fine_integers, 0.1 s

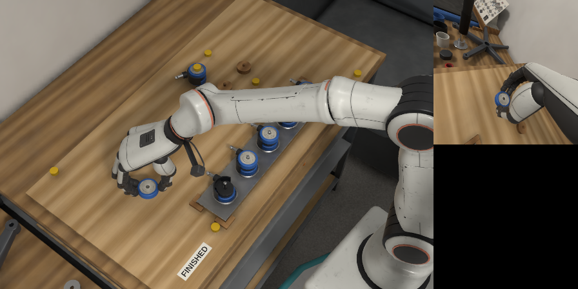R 579 292 99, 2 1 -100, 69 72 2, 42, tips 22 34 176, 34 98 178, 9 97 178, -14 61 80, -31 59 72. Base. Camera 5 650 1190, 40 -41 -82, -72 -69 -1
57884,29225,9949,11666,29000,197,4171,2163,3413,17633,3355,9759,17766,920,9670,17802,-1423,6143,7968,-3114,5943,7239,0,0,0

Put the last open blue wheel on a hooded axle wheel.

54543,24419,10862,11597,29195,-12,2718,2232,4814,17331,3256,8987,17598,902,8902,17580,-1442,6187,7934,-3032,5887,7290,1,2,0
